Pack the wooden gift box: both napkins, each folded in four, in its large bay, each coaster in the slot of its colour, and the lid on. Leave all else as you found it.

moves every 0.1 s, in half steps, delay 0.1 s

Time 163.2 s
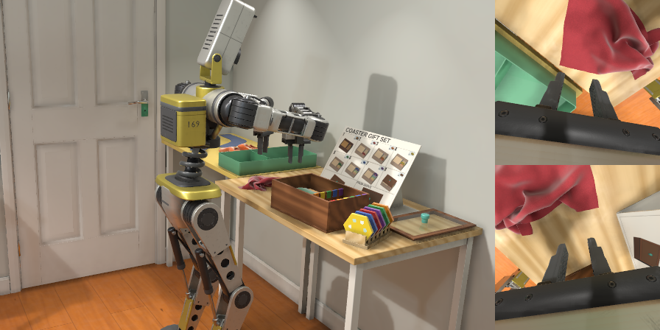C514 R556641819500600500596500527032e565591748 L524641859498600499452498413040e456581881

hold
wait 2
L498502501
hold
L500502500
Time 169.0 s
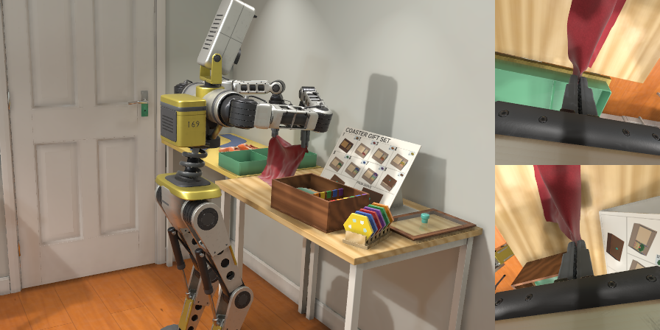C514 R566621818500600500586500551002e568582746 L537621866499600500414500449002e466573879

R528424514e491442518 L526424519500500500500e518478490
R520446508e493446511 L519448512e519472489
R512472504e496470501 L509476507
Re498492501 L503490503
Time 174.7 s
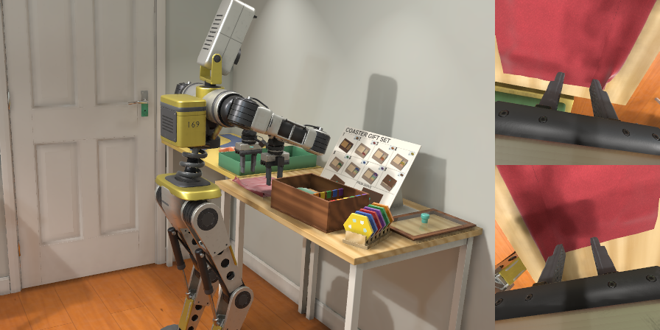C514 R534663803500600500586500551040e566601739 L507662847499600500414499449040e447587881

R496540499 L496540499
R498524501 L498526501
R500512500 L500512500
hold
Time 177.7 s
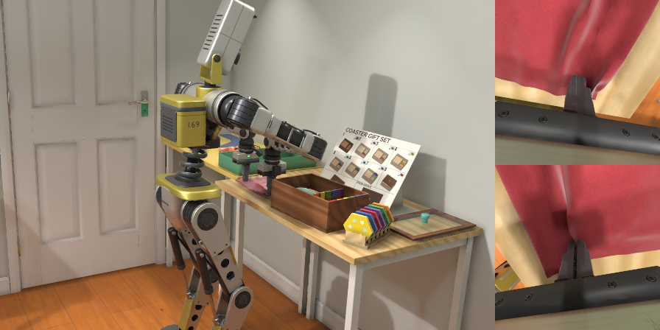C514 R531670803501600500586499551002e564606739 L505670846500600500414500449000e446591880

R495506498
hold
L496506499
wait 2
L498492501
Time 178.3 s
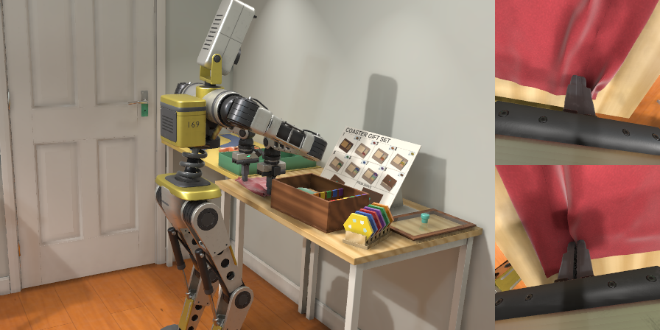C514 R531670802501600500586499551002e564606739 L505670846500600500414500449000e446591880

L497484499500500500516
L500474500
L500466500500500500517
L500462500
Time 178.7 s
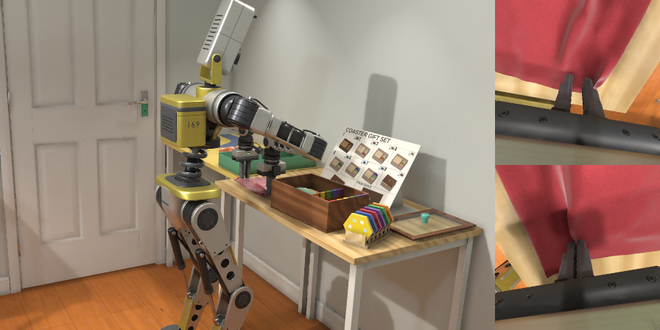C514 R531670802501600500586499551002e564606739 L504666846500600500414500449030e445590880

L500464500500498500507
L500472500
L500482500
L500492500
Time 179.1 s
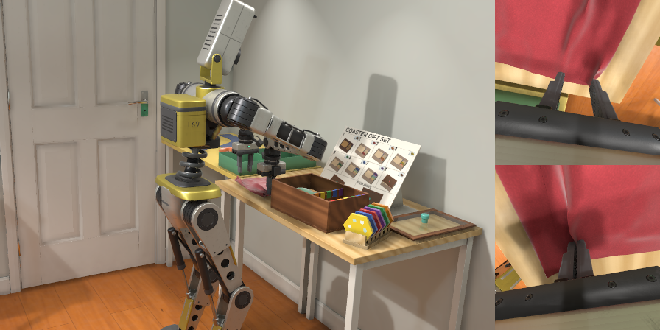C514 R531670802501600500586499551002e564606739 L504659846500600500414500448040e444587881

hold
hold
L505508502
L512518504500500500497
L520532508
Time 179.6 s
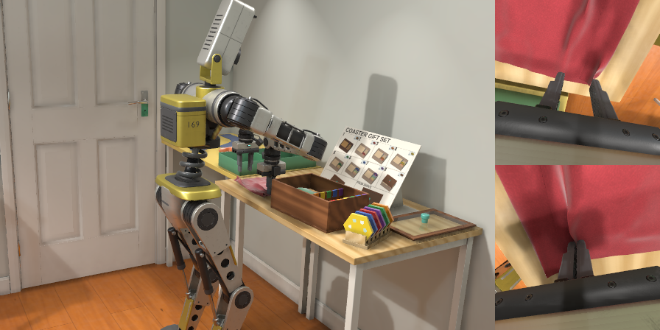C514 R531670802501600500586499551002e564606739 L505660846500600500415500448040e445588881

L525540510
L517540507
L510534503
L503526501
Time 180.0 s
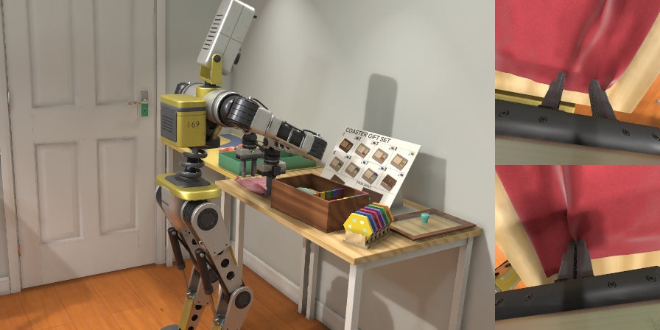C514 R531670802501600500586499551002e564606739 L509668848500600500414500448037e448591880

L502516499
L500508500500500500500
hold
hold
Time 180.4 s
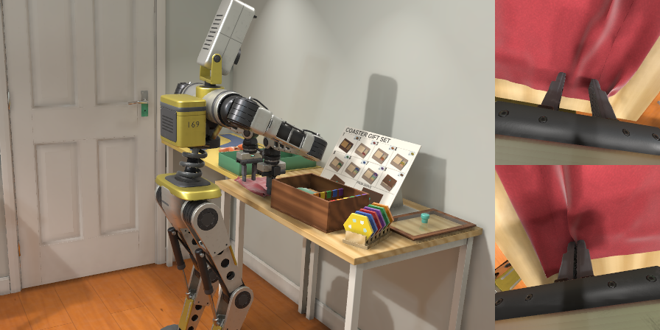C514 R531670802501600500586499551002e564606739 L509670848500600500414500448037e449592880

hold
L500504500
hold
L498506501
L498506501500500500494
L497506499
L497508499500500500493
L496508499
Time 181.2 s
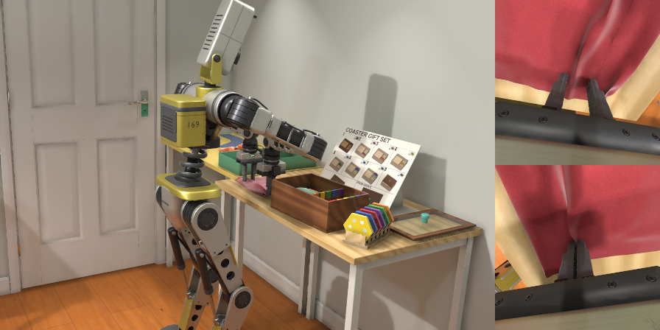C514 R531670802501600500586499551002e564606739 L509670848500600500414500448026e449592880

L496506499500500500494
hold
L496508499500500500495
hold
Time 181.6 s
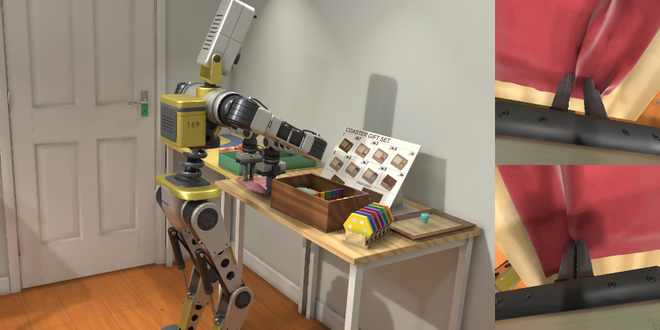C514 R531670802501600500586499551002e564606739 L509670848500600500414500448015e449592880

L496508499498500501494
L495506498
L496506499500500500495
L496506499
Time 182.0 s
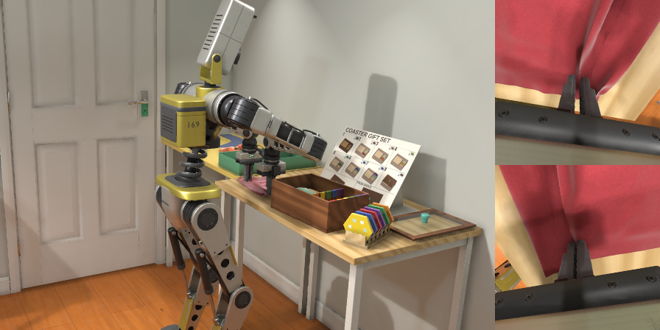C514 R531670802500600500586499551002e564606739 L508670847500600500414500449002e448592880

L494508500
L493508498
hold
L493506498
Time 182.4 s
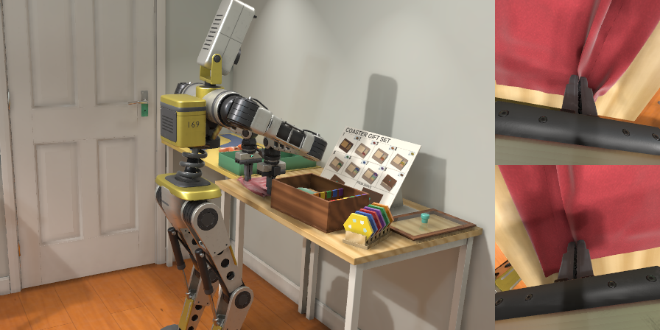C514 R531670802501600500586499551002e564606739 L508670847500600500414500449002e448592880

hold
hold
hold
R497492499 L496494499
R497474499 L496476499
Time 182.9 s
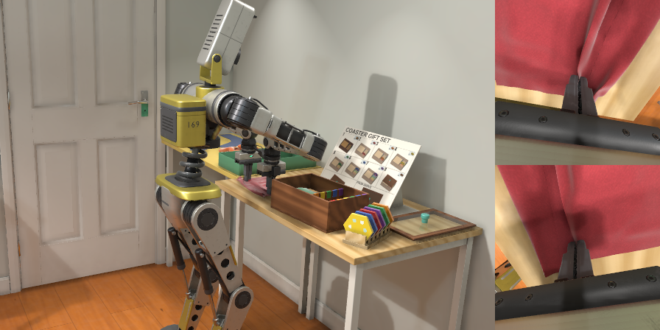C514 R531670802500600500586500551002e564606739 L508670847500600500414500449002e448592880

R499444496 L494444496500498500500
R497422491500498500500 L492420488500496500500
R494408489500496500500 L488408485500496500500
R494404487500494500500 L486404484500496500500
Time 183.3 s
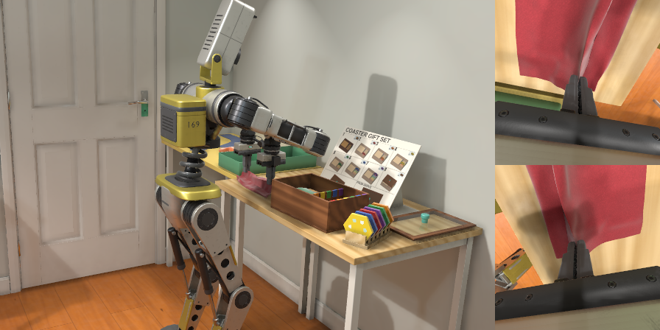C514 R530655801500600500585500553002e567600738 L506655845500600500415500447002e445587881

R493402486498494501500 L485402482500494500500
R493406486498496501500 L487406481
R494426489500496500500 L488426485499496503500
R495450493 L492450490e504478501
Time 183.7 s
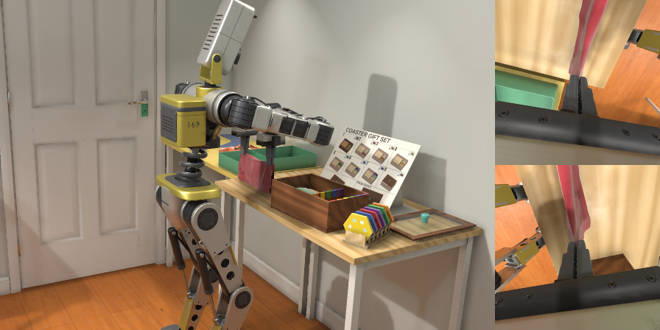C514 R529637798500600500583500555002e569593739 L503637841500600500417500445002e443582882

R499476496 L496476495e503484501
L499492498500500500500
R500500500
hold
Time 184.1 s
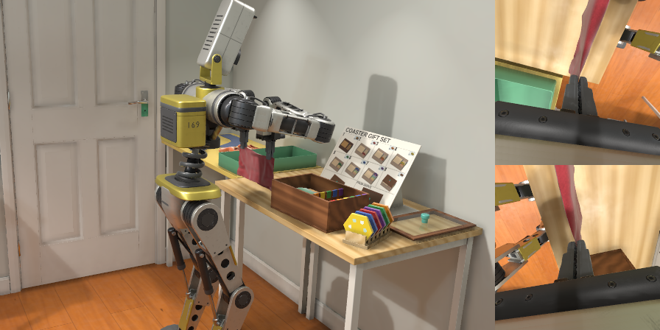C514 R529632797500600500583500556002e570590739 L502632840500600500417500444002e443578882

hold
hold
hold
hold
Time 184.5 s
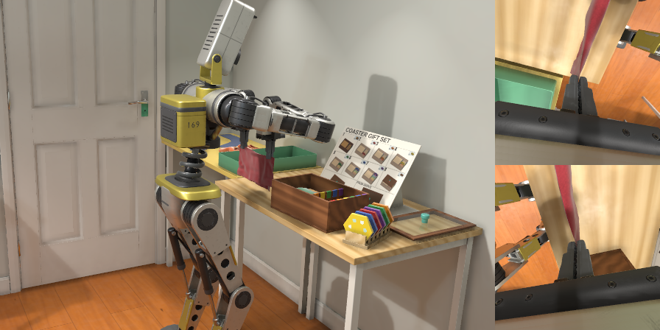C514 R528632797500600500583500556002e570590739 L502632841500600500417499444002e443578882

hold
hold
hold
hold
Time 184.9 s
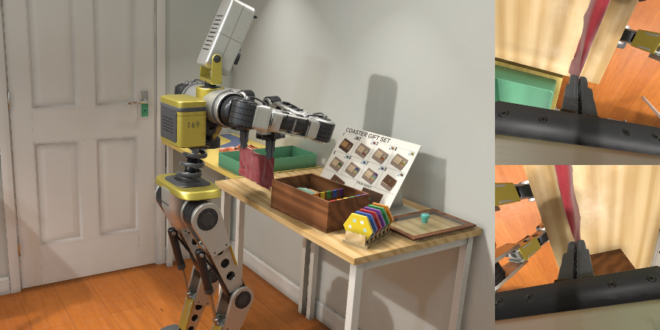C514 R528632797500600500583500556002e570590739 L502632841500600500417499444002e443578882

hold
hold
hold
hold
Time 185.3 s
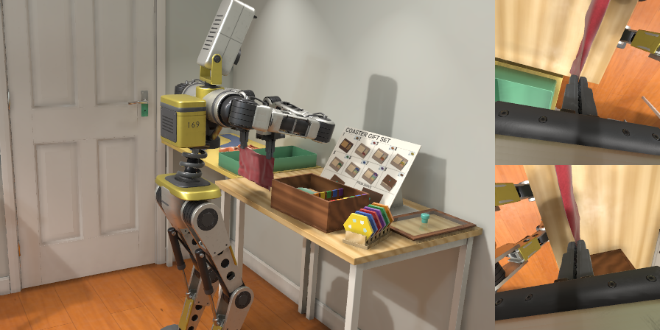C514 R528632797500600500583500556002e570590739 L502632841500600500417499444002e443578882

hold
hold
hold
R508514506 L508514506
